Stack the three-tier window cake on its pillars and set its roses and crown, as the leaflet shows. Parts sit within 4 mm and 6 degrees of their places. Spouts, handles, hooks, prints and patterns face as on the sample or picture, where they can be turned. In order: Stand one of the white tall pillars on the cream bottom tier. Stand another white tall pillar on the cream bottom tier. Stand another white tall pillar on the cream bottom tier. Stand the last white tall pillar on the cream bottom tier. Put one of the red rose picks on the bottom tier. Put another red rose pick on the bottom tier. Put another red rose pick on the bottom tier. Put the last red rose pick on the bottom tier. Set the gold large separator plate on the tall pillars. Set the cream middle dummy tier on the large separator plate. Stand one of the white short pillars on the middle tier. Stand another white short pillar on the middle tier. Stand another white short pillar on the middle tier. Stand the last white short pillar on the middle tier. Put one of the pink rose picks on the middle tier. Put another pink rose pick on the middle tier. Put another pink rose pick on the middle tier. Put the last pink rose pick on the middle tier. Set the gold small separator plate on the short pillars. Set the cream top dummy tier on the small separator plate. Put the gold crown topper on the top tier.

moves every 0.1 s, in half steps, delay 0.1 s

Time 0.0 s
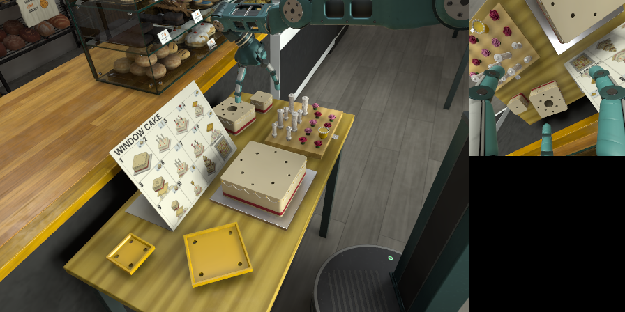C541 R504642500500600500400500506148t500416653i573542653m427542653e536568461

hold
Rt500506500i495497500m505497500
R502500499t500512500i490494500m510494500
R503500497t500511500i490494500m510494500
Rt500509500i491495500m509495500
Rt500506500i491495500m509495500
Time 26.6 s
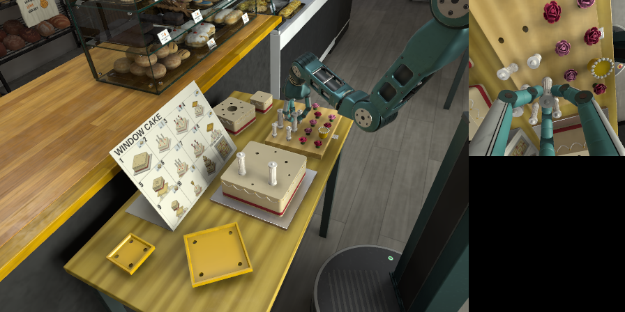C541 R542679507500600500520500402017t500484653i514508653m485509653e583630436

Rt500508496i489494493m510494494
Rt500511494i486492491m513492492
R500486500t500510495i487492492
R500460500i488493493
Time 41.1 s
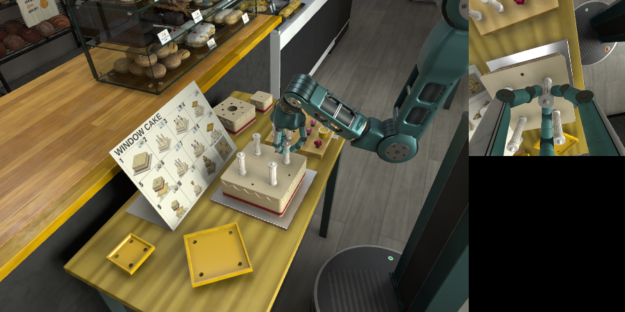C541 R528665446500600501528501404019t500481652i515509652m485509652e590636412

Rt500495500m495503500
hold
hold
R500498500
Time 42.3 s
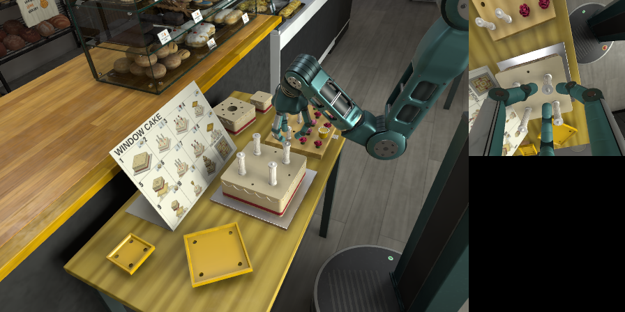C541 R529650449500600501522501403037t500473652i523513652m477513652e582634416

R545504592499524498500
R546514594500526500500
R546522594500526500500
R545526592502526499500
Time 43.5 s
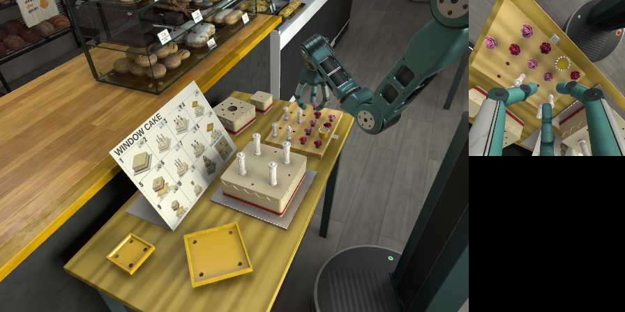C541 R558666506500600499467499405037t500473652i524514652m477513652e584629438

R539554582502526499500
R535558575502524499500
R527564558502522499500
R518566538502518499500
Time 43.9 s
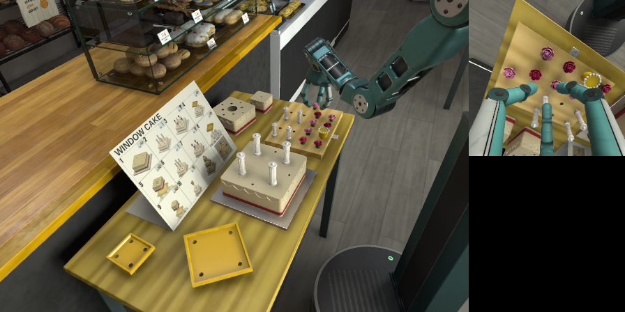C541 R567679524500600499449499414037t500473652i524514652m477513652e584625449

R506560517502512499500
R499550504
R497538499
R499524498
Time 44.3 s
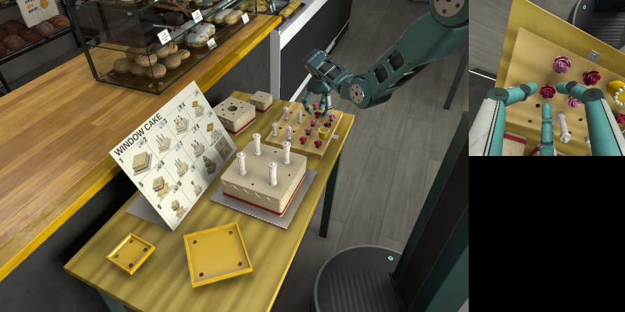C541 R567690526500600499444499417037t500473652i524514652m477513652e583623452

R500510500
R500504500
hold
hold
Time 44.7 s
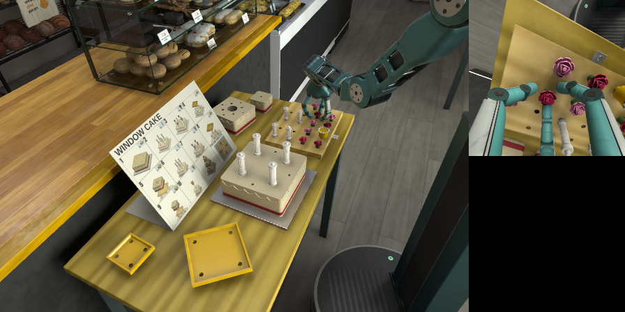C541 R568692526500600500445500417037t500473652i524514652m477513652e583623452

hold
Rt500504500i496498500m504498500
hold
Ri496498500
Rt500504500i496498500m504498500
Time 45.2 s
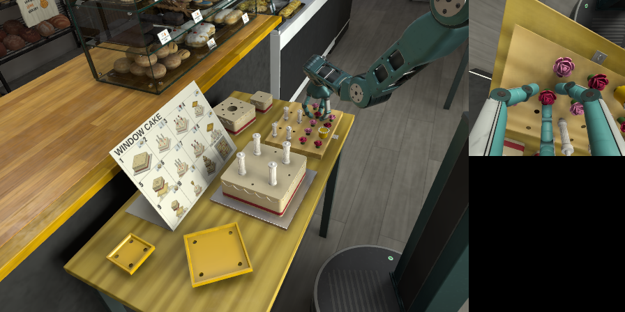C541 R567692526500600500445500417029t500477652i520511652m480511652e583623452

Ri496498500m504498500
Rt500504500i496498500m504498500
Rt500504500i496497500m504498500
Ri496497500m504498500
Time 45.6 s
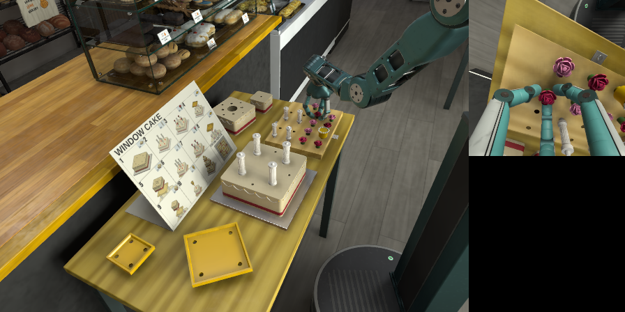C541 R567692526500600500445500417019t500482652i515509653m484509652e583623452

Rt500504500i496497500m504498500
Rt500504501i495497500m504498500
Ri495497500m504498500
Rt500500499i497498499m502499499
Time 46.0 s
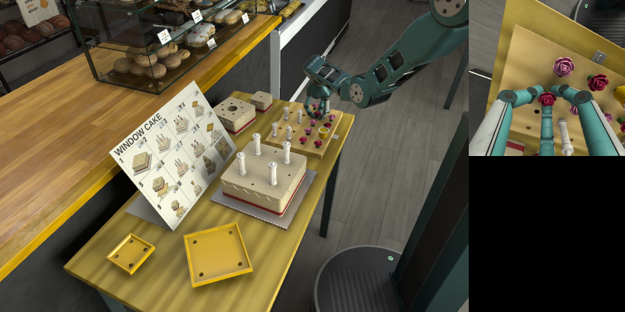C541 R567692526500600500445500417014t500485653i513507654m486508653e583623452

Rt500503497i493496496m507496496
Rt500507496i490494493m511494494
R500484500t500508496i489494493m511494493
R500458500
R496434495500498500500t500506497
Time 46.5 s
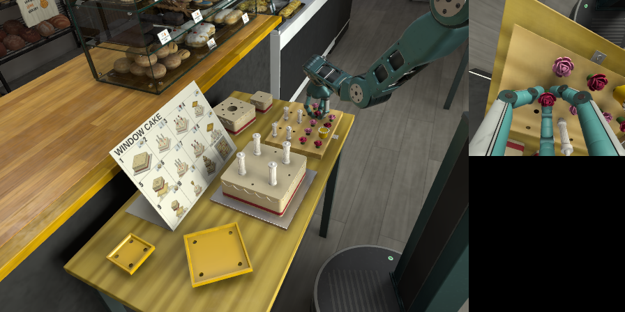C541 R567690526500600500445500417011t500486651i511507652m488507652e583623451

R489420481500494500500
R475418460498490501500t500505498
R462424439497488499500
R449436422496486499500
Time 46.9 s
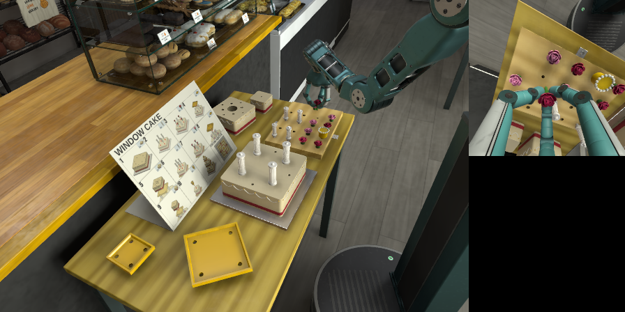C541 R564673521500600500449500414011t500486651i511507652m488507652e583626446

R444450414496486499500
R441460411496488501500
R440466407496486501500
R440472407496484499500
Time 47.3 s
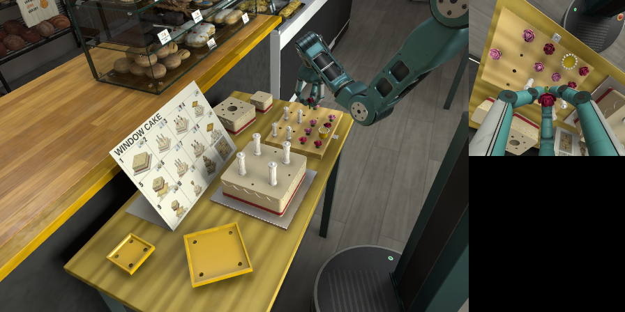C541 R551662500500600498459498409011t500486651i511507652m488507652e580629437

R437476406496478499500
R436478404496476501500
R439480405496476501500
R439484405496476501500
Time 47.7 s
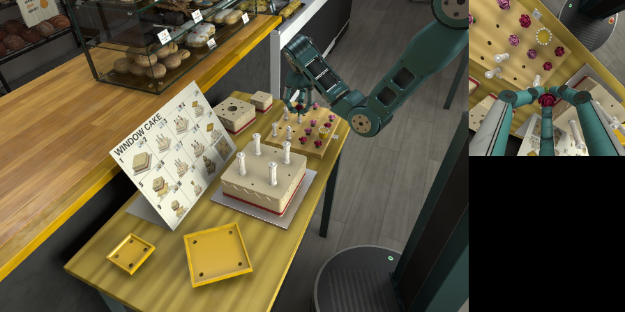C541 R539658483500600497472497404011t500486651i511507652m488507652e578631429

R437486406496476501500
R436488404496474501500
R437490406496474501500
R437492406497476503500
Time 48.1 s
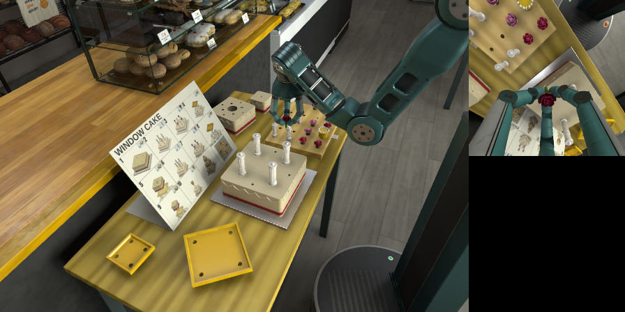C541 R526655463500600495490495401011t500486651i511507652m488507652e574631422

R436494404497480503500
R438500403496484501500
R439506405496486501500
R440518407
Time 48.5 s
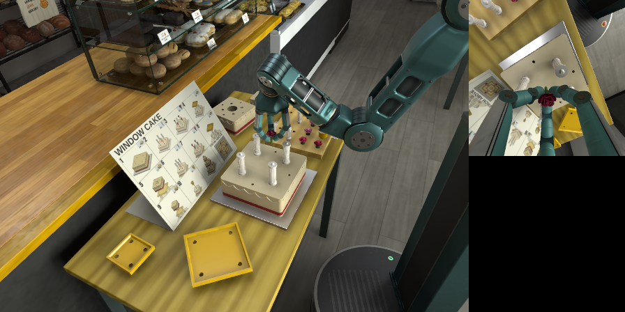C541 R512655440500600493505493400011t500486651i511507652m488507652e568630415

R442530412498500501500
R453542427498506501500
R468550450496512501500
R482548472496516499500
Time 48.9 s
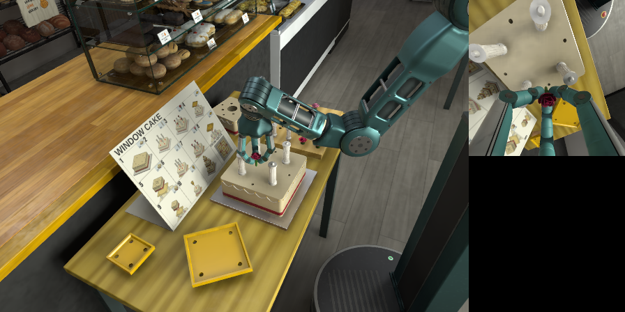C541 R502661426500600493503493400011t500486651i511507652m488507652e564628410

R492534490498514501500
R497520497500510500500i489495494m510494495
Ri489495494
Ri489495494
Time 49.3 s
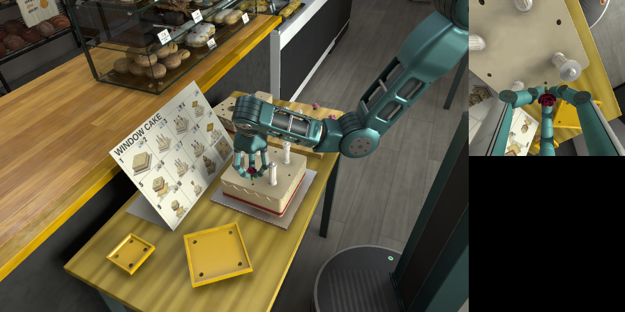C541 R501668423500600492494492401011t500486651i511507652m488507652e563628409

Ri489495494
Ri489495494
Ri489495494
Ri489495494
Ri489496494
Ri489496494
R500506500499500503500i489496494
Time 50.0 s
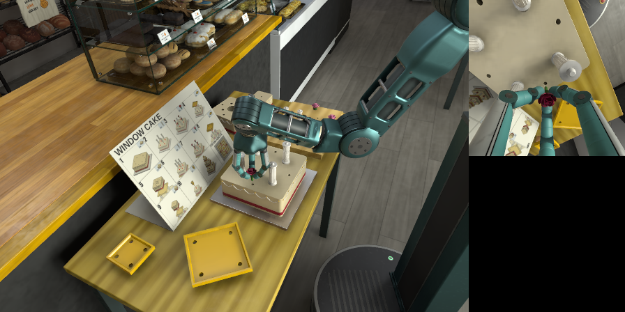C541 R501668423499600492494492401011t500486651i511506652m488507652e563628409

R503514501499500504500i489496494
R503520501499500504500i489496494
R500522500i489496494
R500522500i489496494
